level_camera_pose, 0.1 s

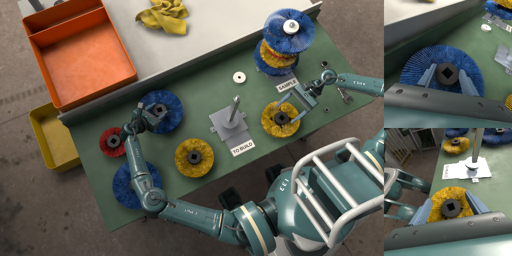R 388 1180 428, -66 57 -50, -61 -1 79, 80. L -144 1227 460, 47 58 66, 82 -1 -58, 55. Base. Camera 1279, 0 96 29, 100 0 0
R597795357434557450439499579080 L464807365547558566582499442055 B500500500

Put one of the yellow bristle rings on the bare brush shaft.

L465803364547558566582499442045
